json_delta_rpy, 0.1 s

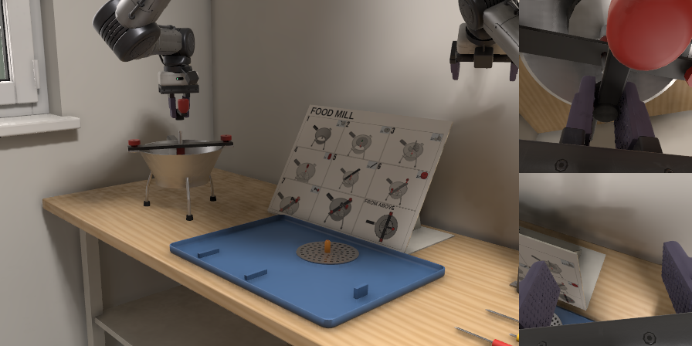R 385 -132 377, 72 -1 -70, -1 -100 0, 94. L 446 588 253, 1 0 -100, -62 79 -1, 21. Base. Camera -881 -168 447, 90 37 -23, 37 -93 0

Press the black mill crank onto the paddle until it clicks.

{"left": {"position": {"x": 0.2, "y": 0.3, "z": -0.4}, "grip": 0.00}}
